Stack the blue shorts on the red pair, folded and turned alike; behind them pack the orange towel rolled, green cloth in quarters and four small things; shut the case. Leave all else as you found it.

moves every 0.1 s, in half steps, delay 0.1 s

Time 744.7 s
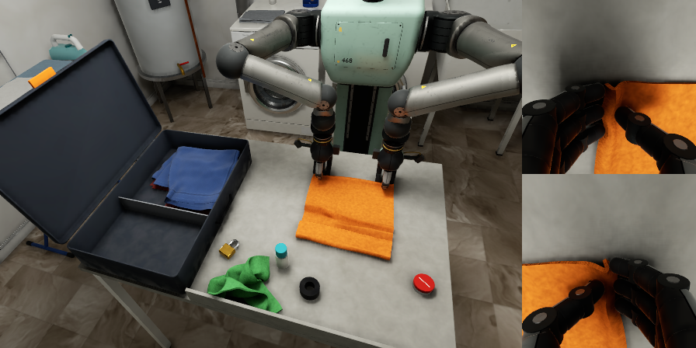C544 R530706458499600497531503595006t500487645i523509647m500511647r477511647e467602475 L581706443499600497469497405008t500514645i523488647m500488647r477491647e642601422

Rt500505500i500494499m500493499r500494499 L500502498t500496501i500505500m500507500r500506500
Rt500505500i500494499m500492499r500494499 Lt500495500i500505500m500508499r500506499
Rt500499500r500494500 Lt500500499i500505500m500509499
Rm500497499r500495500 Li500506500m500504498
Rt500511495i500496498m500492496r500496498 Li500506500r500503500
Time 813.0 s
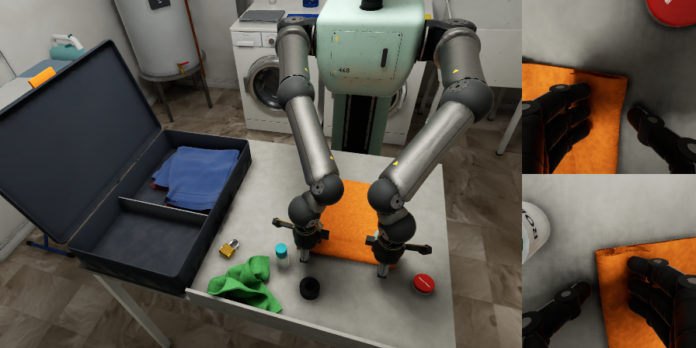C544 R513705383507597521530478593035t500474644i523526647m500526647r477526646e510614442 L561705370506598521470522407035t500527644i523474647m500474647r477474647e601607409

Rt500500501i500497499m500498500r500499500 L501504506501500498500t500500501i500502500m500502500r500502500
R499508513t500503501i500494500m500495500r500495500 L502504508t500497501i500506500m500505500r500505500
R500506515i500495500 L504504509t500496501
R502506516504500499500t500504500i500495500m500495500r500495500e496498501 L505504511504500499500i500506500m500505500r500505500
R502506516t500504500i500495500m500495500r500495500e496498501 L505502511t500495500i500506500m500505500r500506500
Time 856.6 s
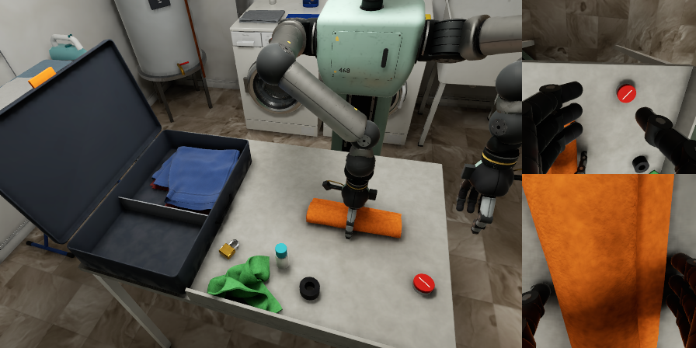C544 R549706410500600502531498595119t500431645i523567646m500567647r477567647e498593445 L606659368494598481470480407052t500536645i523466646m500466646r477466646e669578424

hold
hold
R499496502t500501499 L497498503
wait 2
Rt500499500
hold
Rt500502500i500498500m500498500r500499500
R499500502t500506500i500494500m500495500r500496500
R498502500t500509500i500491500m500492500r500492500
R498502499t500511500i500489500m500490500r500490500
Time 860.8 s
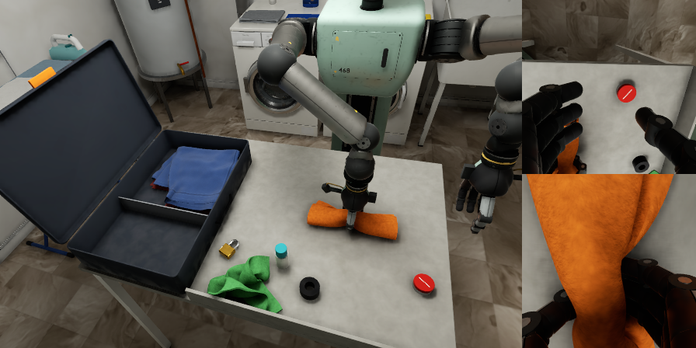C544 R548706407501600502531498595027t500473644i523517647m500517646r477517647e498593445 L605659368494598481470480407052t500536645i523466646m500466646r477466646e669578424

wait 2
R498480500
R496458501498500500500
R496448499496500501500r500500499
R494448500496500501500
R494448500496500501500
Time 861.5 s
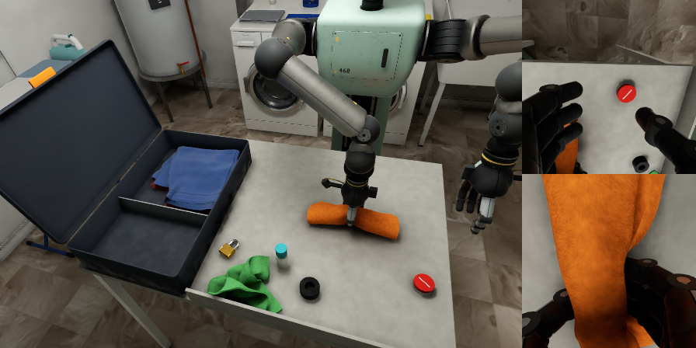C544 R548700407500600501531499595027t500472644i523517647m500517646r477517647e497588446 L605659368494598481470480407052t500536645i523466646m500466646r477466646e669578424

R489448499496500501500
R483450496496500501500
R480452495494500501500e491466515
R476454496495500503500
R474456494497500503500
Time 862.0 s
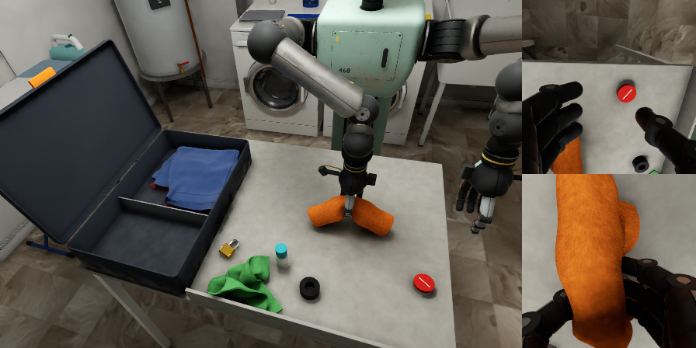C544 R545686405499600496531504595027t500472644i523517647m500517646r477517646e493579450 L605659368494598481470480407052t500536645i523466646m500466646r477466646e669578424

R474458494496500501500
R469460493494500501500
R467462492494500501500
R467462492494500501500
R465464491494500501500
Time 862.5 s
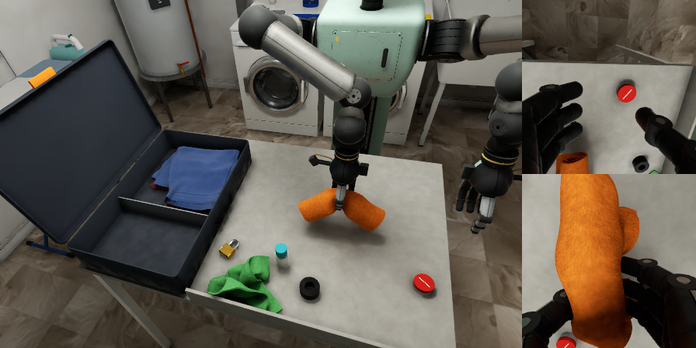C544 R537676403497600492531509595027t500472644i523517647m500517646r477517646e488572455 L605659368494598481470480407052t500536645i523466646m500466646r477466646e669578424

R465466491
R462468489496500501500
R460470490494500501500
R458472490
R458472488497500503500
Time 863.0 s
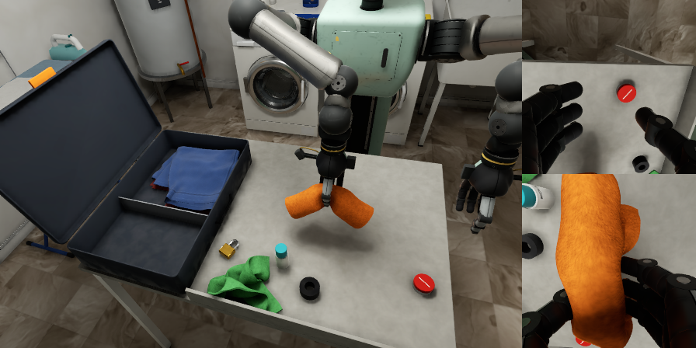C544 R527667399496599487530513594027t500472644i523517647m500517646r477517646e483567460 L605659368494598481470480407052t500536645i523466646m500466646r477466646e669578424

R457474486495500503500e489486515
R460476488494500501500e488488516
R456478489496500501500e483492515
R455480487496502501500e485494512
R455484487496502501500
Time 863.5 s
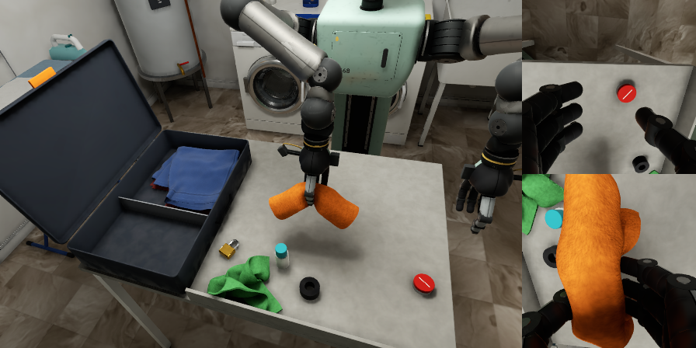C544 R516660395495598484530517594027t500472644i523517647m500517646r477517646e478564465 L605659368494598481470480407052t500536645i523466646m500466646r477466646e669578424

R458486488496500501500
R474490494
hold
R499498502498500500500
hold
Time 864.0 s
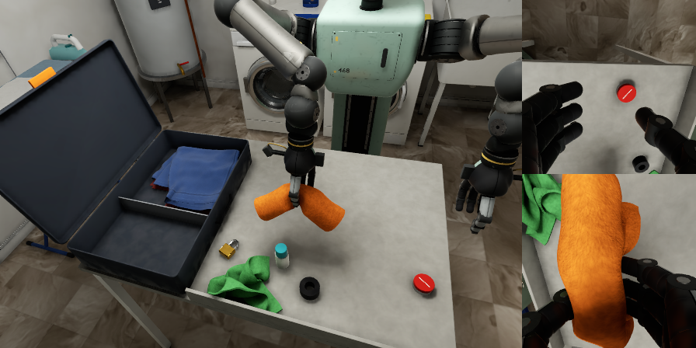C544 R508658392494598482530519593027t500472644i523517647m500517646r477517646e475563467 L605659368494598481470480407052t500536645i523466646m500466646r477466646e669578424

hold
hold
hold
hold
hold
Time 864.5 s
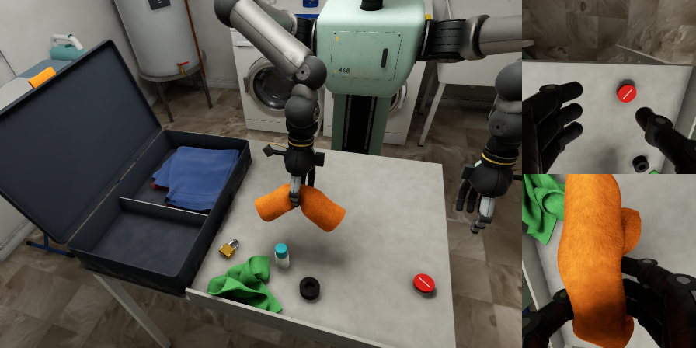C544 R508658392494598481530520593027t500472644i523517647m500517646r477517646e475563467 L605659368494598481470480407052t500536645i523466646m500466646r477466646e669578424

hold
hold
hold
hold
hold
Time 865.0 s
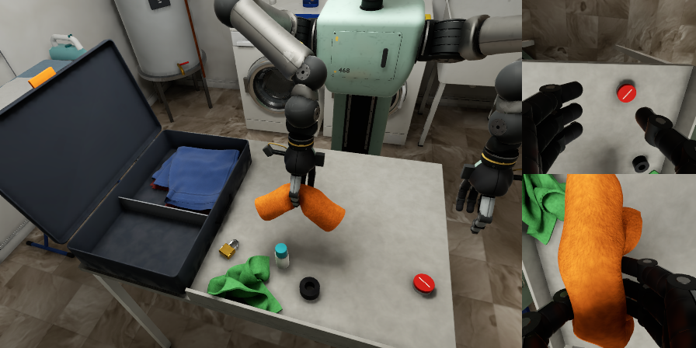C544 R508658392494598481530520593027t500472644i523517647m500517646r477517646e475563467 L605659368494598481470480407052t500536645i523466646m500466646r477466646e669578424

hold
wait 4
R487484499498500500500
R476472494496500501500
R469466491496500501500
R469468491496500501500
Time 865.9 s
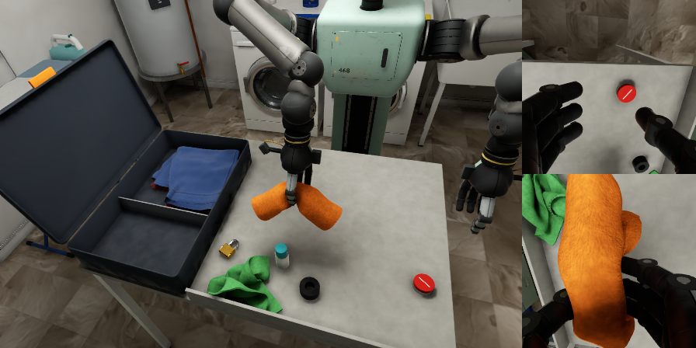C544 R505654391493598479530522593027t500472644i523517647m500517646r477517646e474562468 L605659368494598481470480407052t500536645i523466646m500466646r477466646e669578424

R471468493494500501500
R474470494
R483480498
R494492500
hold
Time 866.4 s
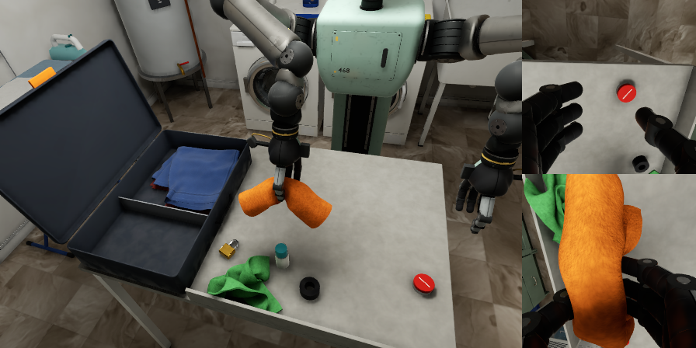C544 R498648389493597477530524592027t500472644i523517647m500517646r477517646e472560472 L605659368494598481470480407052t500536645i523466646m500466646r477466646e669578424

R500498502498500500500
hold
hold
hold
hold
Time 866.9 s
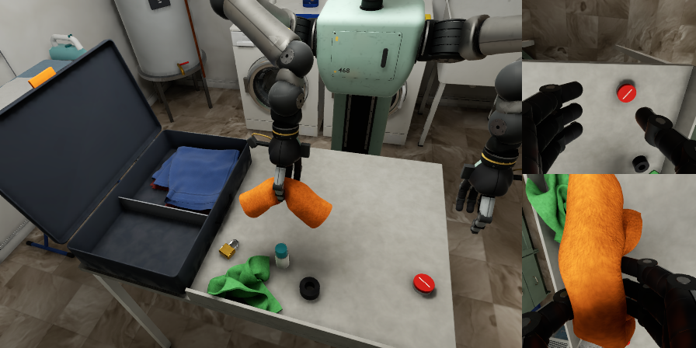C544 R499648388492597476530525592027t500472644i523517647m500517646r477517646e472559472 L605659368494598481470480407052t500536645i523466646m500466646r477466646e669578424

hold
hold
B500499500
B501493500
B502482501
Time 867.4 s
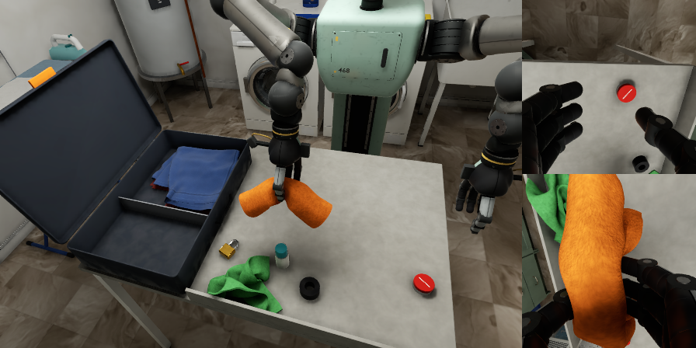C544 R498648388492597476530525592027t500472644i523517647m500517646r477517646e472559472 L605659368494598481470480407052t500536645i523466646m500466646r477466646e669578424

B504470501
B505459501
B506451501
B507443501
B508438502
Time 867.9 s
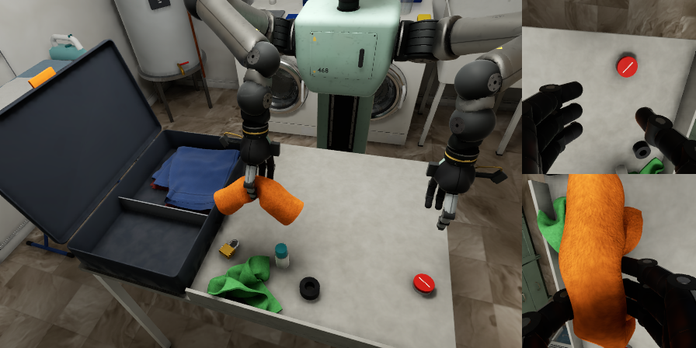C544 R478648392493597476530525592027t500472644i523517647m500517646r477517646e454560475 L585659372494598481470480407052t500536645i523466646m500466646r477466646e651577428

B508435502
B508434502
B508436501
R503498503 B508437501
B507444501
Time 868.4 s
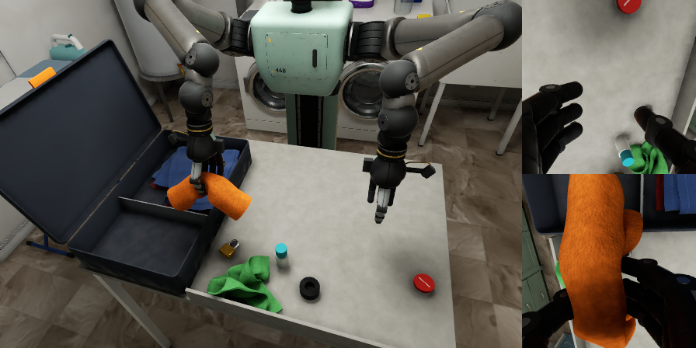C544 R445648398493597476529525592027t500472644i523517647m500517646r477517646e421559481 L552659379494598481471480407052t500536645i523466646m500466646r477466646e618578435

B506450501
B505459501
B504469501
B503480501
B501491500
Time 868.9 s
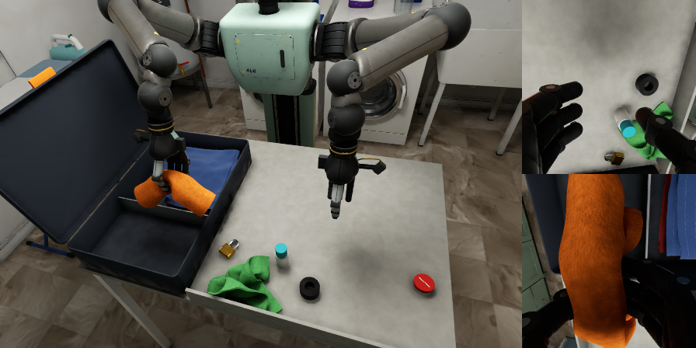C544 R422648402493597476529525593027t500472644i523517647m500517646r477517646e396559485 L529659383495598481471480406052t500536645i523466646m500466646r477466646e594578440

hold
hold
hold
hold
hold
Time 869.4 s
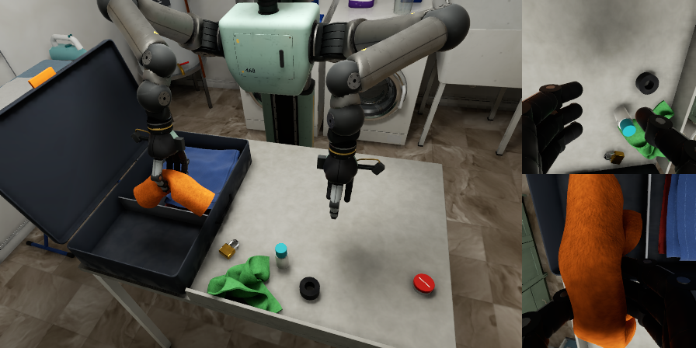C544 R423648402493597476528525593027t500472644i523517647m500517646r477517646e394559485 L530659383494598481471480406052t500536645i523466646m500466646r477466646e592578440

hold
hold
hold
hold
hold
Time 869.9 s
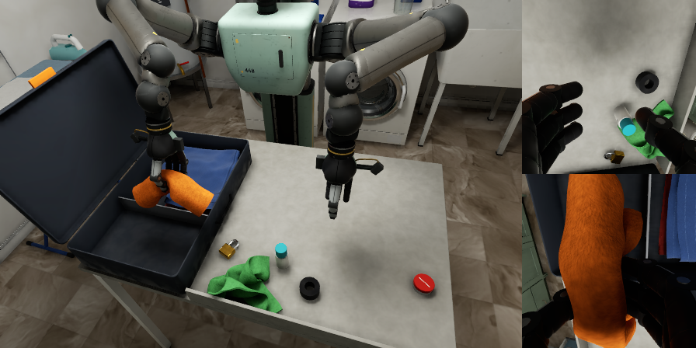C544 R422648402493597476529525593027t500472644i523517647m500517646r477517646e394559485 L529659383494598481471480406052t500536645i523466646m500466646r477466646e592578440

R481500499
R461504493
R452508490500502500500
R452512490e482522494
R457512493498502500500e476530494
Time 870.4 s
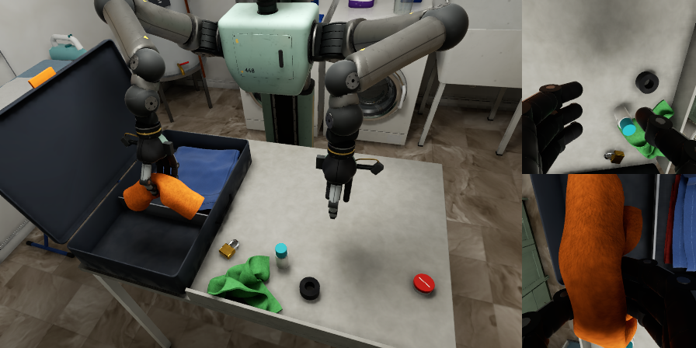C544 R414649400493597476529525592027t500472644i523517647m500517646r477517646e392561486 L529659383494598481471480406052t500536645i523466646m500466646r477466646e592578440

R457514493
R457516493
R457516493e484526494
R459518492498502500500e480534493
R459522492
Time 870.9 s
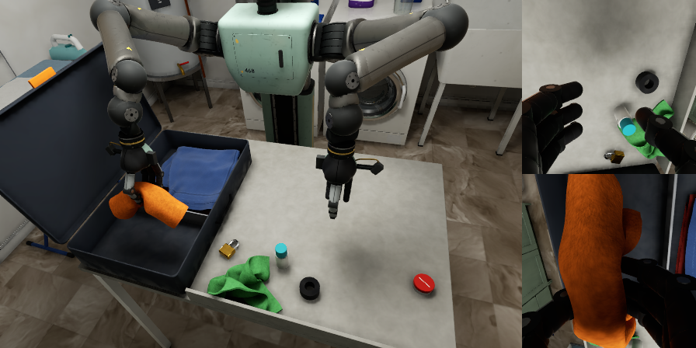C544 R403654397492597476530526592027t500472644i523517647m500517646r477517646e386567485 L529659383494598481471480406052t500536645i523466646m500466646r477466646e592578440

R461526493498500500500
R465526492
R466528494498500500500
R467530494e486530493
R468534496498500500500e482540492
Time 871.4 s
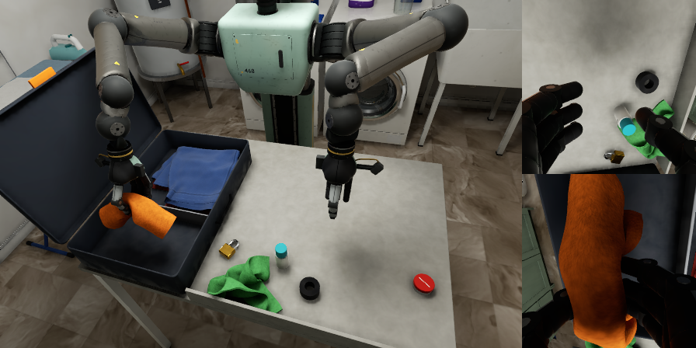C544 R393661395492596475530527591027t500472644i523517647m500517646r477517646e382573484 L529659383494598481471480406052t500536645i523466646m500466646r477466646e592578440

R472532497
R483518498498500500500
R494504501
hold
hold
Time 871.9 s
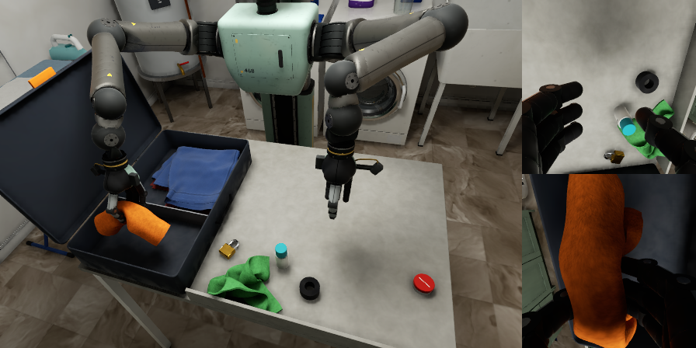C544 R388667393492596474530528591027t500472644i523517647m500517646r477517646e379579484 L529659383494598481471480406052t500536645i523466646m500466646r477466646e592578440

hold
hold
R500500502
R502500501
R503498503
hold
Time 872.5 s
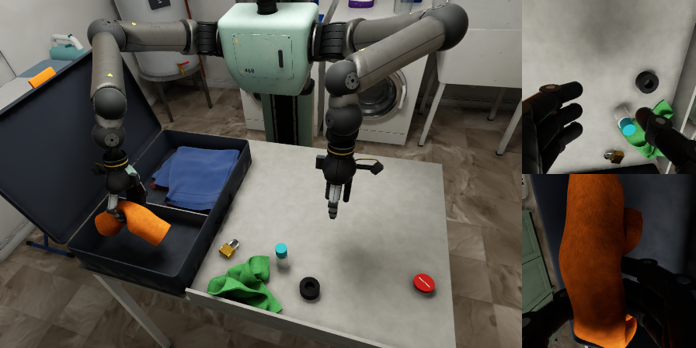C544 R388667393492596474530528591027t500472644i523517647m500517646r477517646e379579484 L529659383494598481471480406052t500536645i523466646m500466646r477466646e592578440

hold
hold
hold
hold
hold
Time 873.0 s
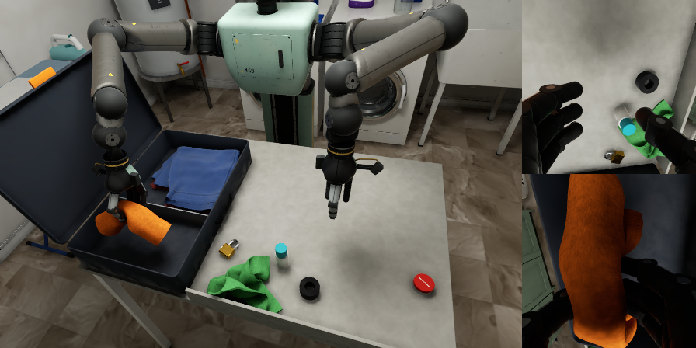C544 R388667393492596474530528591027t500472644i523517647m500517646r477517646e379579484 L529659383494598481471480406052t500536645i523466646m500466646r477466646e592578440

hold
hold
hold
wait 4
R502510510
R504524515
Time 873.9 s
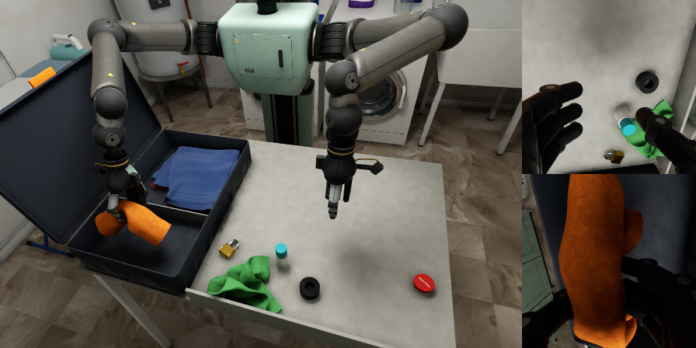C544 R388667393492596474530528591027t500472644i523517647m500517646r477517646e379579484 L529659383494598481471480406052t500536645i523466646m500466646r477466646e592578440

R504532517502500500500
R502532516
R503534512
R502534508
R501534504502500500500
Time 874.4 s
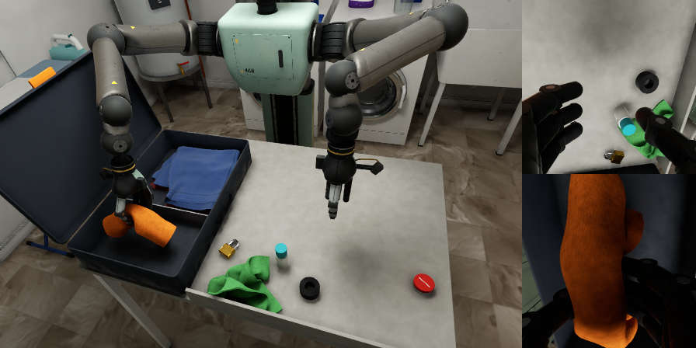C544 R389675397492596475530527591027t500472644i523517647m500517646r477517646e377583484 L529659383494598481471480406052t500536645i523466646m500466646r477466646e592578440

R499534502
R499530494
R495528487
R493526481
R493526479
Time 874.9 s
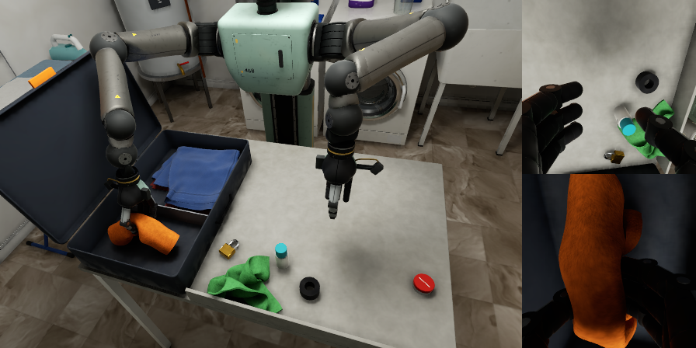C544 R389684395492597476531526592027t500472644i523517647m500517646r477517646e378588481 L529659383494598481471480406052t500536645i523466646m500466646r477466646e592578440

R493522479
R493522479
R493524479
R493526481e515536480
R493524479e517538479
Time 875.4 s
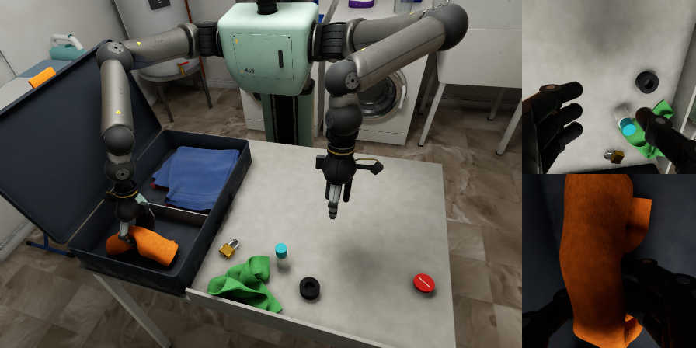C544 R387692389492597476531525592027t500472644i523517647m500517646r477517646e382594476 L529659383494598481471480406052t500536645i523466646m500466646r477466646e592578440

R493524481498500500500
R494526483
R494528485
R495530487
R495528489
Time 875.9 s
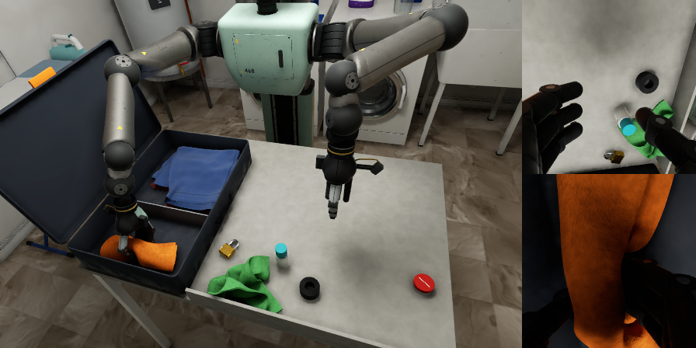C544 R385700383492597475531526592027t500472644i523517647m500517646r477517646e386602471 L529659383494598481471480406052t500536645i523466646m500466646r477466646e592578440

R499518494
hold
hold
hold
R498496500t500500501m500501501
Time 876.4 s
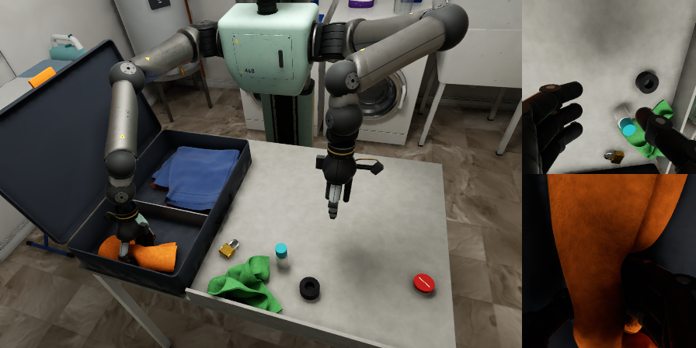C544 R385704381492597475531526592027t500472644i523517647m500517646r477517646e388605469 L529659383494598481471480406052t500536645i523466646m500466646r477466646e592578440

R498494499t500494501i500508501m500508502r500508502
R500494500t500484501i500521501m500522502r500522502
R500494502t500478500i500525501m500529500r500527501
Rt500481500i500522500m500526499r500522500
R500500506i500517498m500520498r500521498
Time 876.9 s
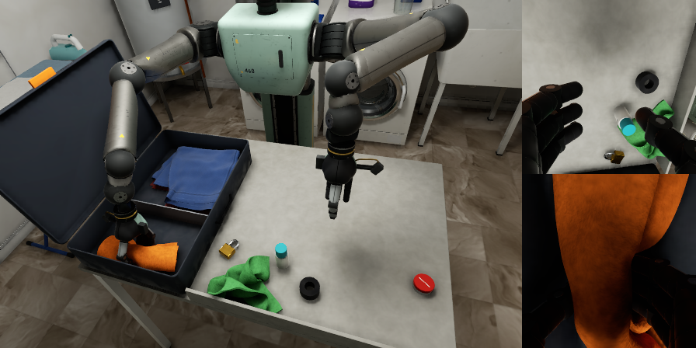C544 R384702381492597475531526592054t500461646i523533648m500533648r477532648e388605469 L529659383494598481471480406052t500536645i523466646m500466646r477466646e592578440

R500502506m500517497r500519497
R500502506i500507498m500514498r500517497
R500502508i500505499
R501500510i500502500r500508499
R503500512m500503500r500504500
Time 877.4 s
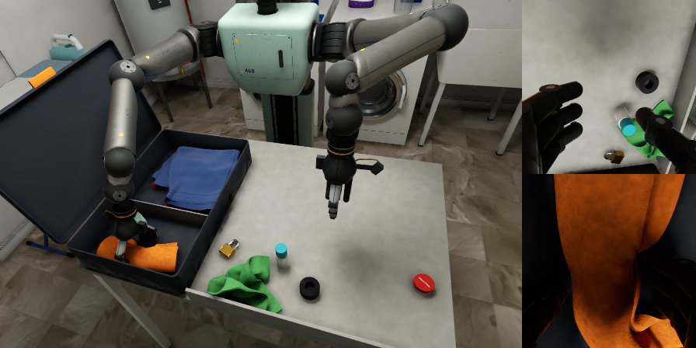C544 R385702381492597475531526592088t500449645i523550646m500555645r477555645e388604470 L529659383494598481471480406052t500536645i523466646m500466646r477466646e592578440

R502500510i500499500m500501500r500501500
R501498510m500498501r500499501
R501498510i500499500m500497501r500497501
R500496508500500500500m500495501r500496501
R502496508m500495500r500496501
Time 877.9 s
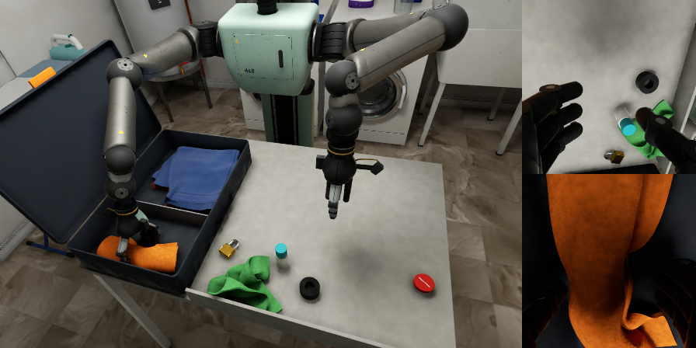C544 R385701383492597475531526592089t500449645i523550646m500556646r477557645e386603471 L529659383494598481471480406052t500536645i523466646m500466646r477466646e592578440

R502496508m500496501r500495501
R502496510
R501496510
R500496508m500499500
Rr500499500
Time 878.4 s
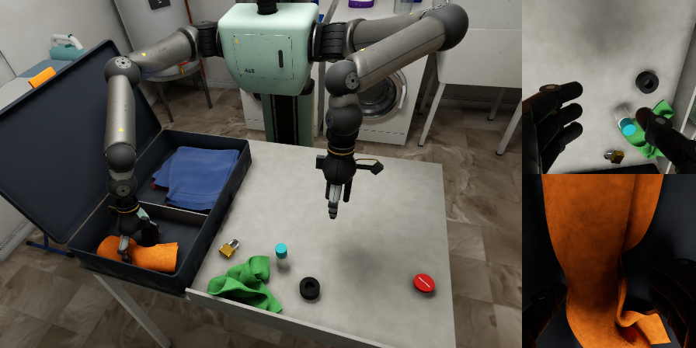C544 R386701385492597475530526592084t500449645i523550646m500551647r477551647e385602472 L529659383494598481471480406052t500536645i523466646m500466646r477466646e592578440

R501498504
hold
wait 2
R499476504
R499456504
R501448504
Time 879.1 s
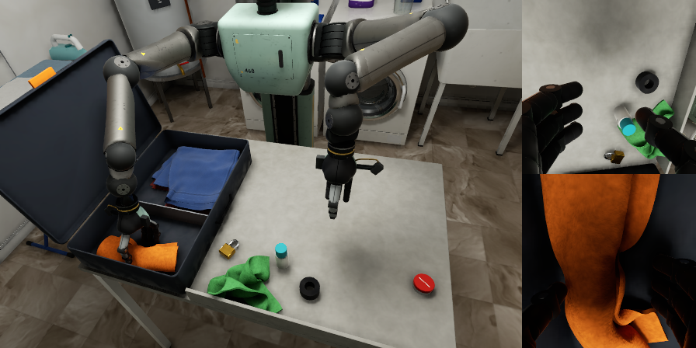C544 R386699385492597476530526592084t500449645i523550646m500550647r477550647e384601473 L529659383494598481471480406052t500536645i523466646m500466646r477466646e592578440

R503448505
R504448507
R504450509502500500500
R506450509
R511452510
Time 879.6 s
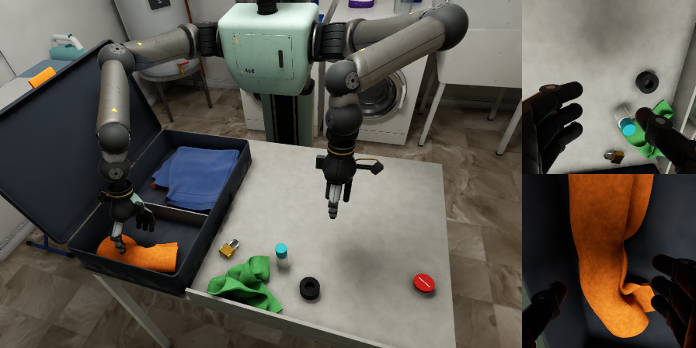C544 R386685386492597476530526592084t500449645i523550646m500550647r477550647e383594475 L529659383494598481471480406052t500536645i523466646m500466646r477466646e592578440

R513450511
R514450515502500500500
R516452514
R514458515502500500500
R509474510e508484500
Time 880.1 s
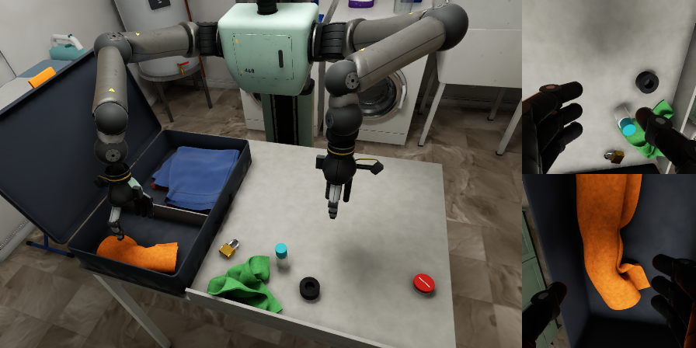C544 R390673389492597477530525592084t500449645i523550646m500550647r477550647e383586478 L529659383494598481471480406052t500536645i523466646m500466646r477466646e592578440

R503490505e509492496
hold
hold
R512508499494500501500t500501499i500498500m500499500r500498500
R524518498488500503500t500504499i500494500m500495500r500495500
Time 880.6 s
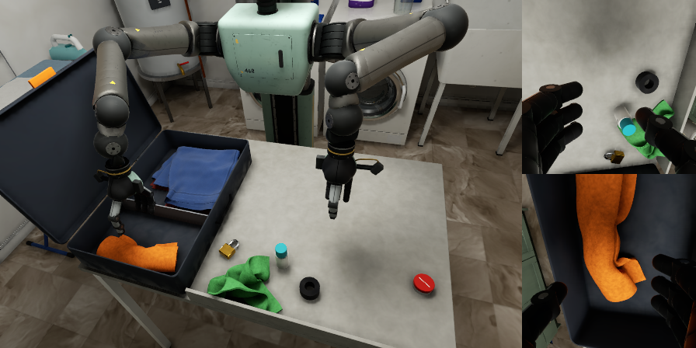C544 R391669390493597477530524592084t500449645i523550646m500550647r477550647e383584478 L529659383494598481471480406052t500536645i523466646m500466646r477466646e592578440

R527524501486500503500t500508499i500491500m500492500r500492500
R527526499486500503500t500510500i500489500m500489500r500489500
R525526500486500503500t500509500i500495500m500490500r500490500
R525526502486500503500t500507500i500495500m500495500r500495500
R523528502486500503500t500498500m500497500r500497500
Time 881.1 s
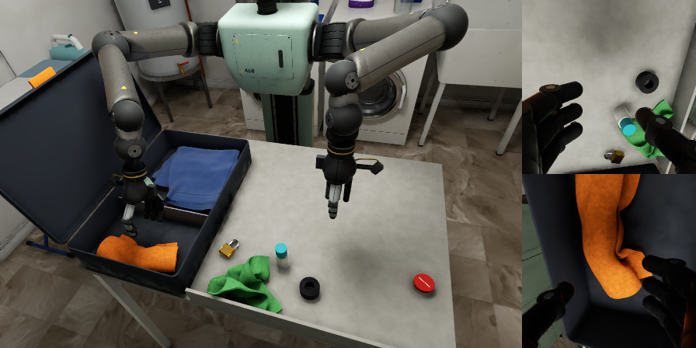C544 R398676389489594467529535589065t500457645i523540646m500540647r477540647e380587479 L529659383494598481471480406052t500536645i523466646m500466646r477466646e592578440

R521530503487500505500t500501500i500494500m500496500r500496500
R520530505487500505500t500501500i500499500m500499500r500499500
R520532505486500503500t500502500
R516532506486500503500t500506500i500499500m500498500r500498500
R517532508488500503500t500503500i500500501m500500499r500499500
